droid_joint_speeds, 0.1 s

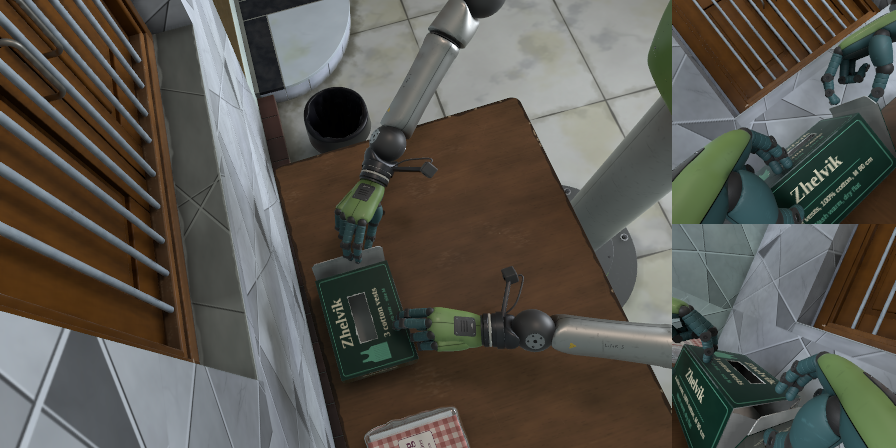R joints 59 15 -92 53 30 18 51, 676 76 101, 27 64 -72, 59 49 65, 40, tips 15 19 125, 24 74 125, 6 74 125, -10 40 66, -21 39 60. L joints 8 34 -25 91 -13 -8 49, 616 239 80, 65 -18 -74, -71 20 -67, 42, tips 15 -19 125, 24 -75 125, 7 -77 125, -10 -40 66, -21 -39 60. Camera 701 389 1099, 1 -36 -93, -97 21 -9

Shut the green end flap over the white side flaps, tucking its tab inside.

[-0.03, -0.01, 0.04, 0.04, 0.00, -0.05, -0.05, 0.59, 0.000, 0.000, 0.000, 0.000, 0.000, 0.000, 0.000, 0.000, 0.000, 0.000, 0.000, 0.000, 0.000, 0.000, 0.000, -0.01, 0.00, 0.01, 0.00, 0.00, 0.00, 0.00, 0.59, 0.000, 0.000, 0.000, 0.000, 0.000, 0.000, -0.002, 0.013, -0.001, 0.000, 0.000, 0.000, 0.000, 0.000, 0.000]
